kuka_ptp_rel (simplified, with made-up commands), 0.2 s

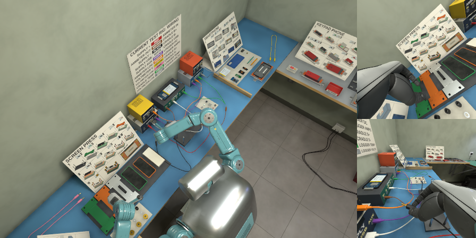R joints 150 17 -124 96 -87 108 9, 613 -231 137, 57 -25 -79, -41 -91 0, 0, tips 16 37 124, 16 57 125, 7 45 63. L joints 152 72 -83 123 -84 99 -125, 469 310 225, 1 -3 -100, -100 -7 0, 11, tips 15 -28 124, 15 -65 126, 6 -43 74. Torso joints 91. Base. Camera 51 343 1474, 34 -41 -85, -77 -63 -1

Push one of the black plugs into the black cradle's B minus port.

R: PTP_REL {A1 1.16, A2 6.08, A3 -2.46, A4 2.44, A5 -3.94, A6 -1.21, A7 -2.57}
R: SET_thumb({thumb_x -0.1, thumb_y -6.0, thumb_z 2.0})
R: SET_index({index_x -1.0, index_y 5.8, index_z 2.9})
R: SET_middle({middle_x 0.0, middle_y -0.1, middle_z -1.0})
L: PTP_REL {A1 0.14, A2 0.11, A3 0.11, A4 0.13, A5 0.13, A6 0.12, A7 0.04}
